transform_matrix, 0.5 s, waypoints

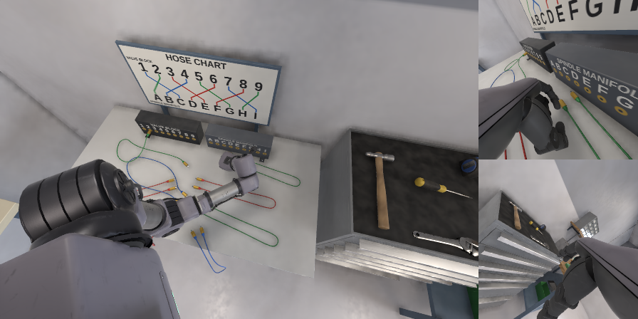R 408 -313 296, 48 -16 -86, 87 21 45, 96, tips 15 -12 123, 26 105 124, 5 106 125, -16 106 122, -40 102 103. L 372 441 54, 26 7 -96, 51 -86 7, 13, tips 16 -27 109, 23 -66 110, 5 -44 74, -11 -40 66, -27 -38 60. Base. Head 62 62. Camera 191 56 896, 22 41 -88, 88 -47 0
right matrix: -0.108 0.871 0.479 0.408 0.966 0.206 -0.158 -0.313 -0.236 0.446 -0.864 0.296; gripper: 0.096; thumb: 0.015 -0.012 0.123; index: 0.026 0.105 0.124; middle: 0.005 0.106 0.125; ring: -0.016 0.106 0.122; little: -0.040 0.102 0.103
left matrix: 0.823 0.505 0.259 0.372 0.505 -0.860 0.072 0.441 0.259 0.072 -0.963 0.054; gripper: 0.013; thumb: 0.016 -0.027 0.109; index: 0.023 -0.066 0.110; middle: 0.005 -0.044 0.074; ring: -0.011 -0.040 0.066; little: -0.027 -0.038 0.060
base: 0.000 0.000 0.000
head: 1.078 1.083

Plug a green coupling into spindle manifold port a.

right matrix: -0.106 0.872 0.478 0.406 0.966 0.205 -0.159 -0.311 -0.237 0.444 -0.864 0.295
left matrix: 0.823 0.504 0.261 0.370 0.504 -0.861 0.071 0.444 0.260 0.073 -0.963 0.055; thumb: 0.016 -0.028 0.109; middle: 0.005 -0.044 0.073; little: -0.027 -0.038 0.059
base: -0.002 0.002 0.004
